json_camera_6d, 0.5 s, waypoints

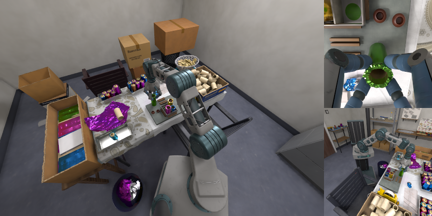R -70 -94 855, 0 59 81, -96 -21 16, 36, tips 0 -26 157, 27 0 157, 0 29 157, -28 0 157. Base. Head 19 54. Camera 765, 0 -59 -81
{"arm": {"position": [-0.070, -0.094, 0.855], "rotation": [-0.266, 0.780, -0.566, -0.964, -0.214, 0.159], "gripper": 0.036, "thumb": [0.000, -0.026, 0.157], "index": [0.027, 0.000, 0.157], "middle": [0.000, 0.029, 0.157], "ring": [-0.028, 0.000, 0.157]}, "base": [0.000, 0.000, 0.000], "head": [0.323, 0.945]}

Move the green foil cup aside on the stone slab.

{"arm": {"position": [-0.070, -0.093, 0.855], "rotation": [-0.267, 0.781, -0.564, -0.964, -0.215, 0.158], "gripper": 0.043, "thumb": [0.000, -0.031, 0.157], "index": [0.032, 0.000, 0.157], "middle": [0.000, 0.033, 0.157], "ring": [-0.033, 0.000, 0.157]}, "base": [0.000, 0.000, 0.000], "head": [0.323, 0.945]}
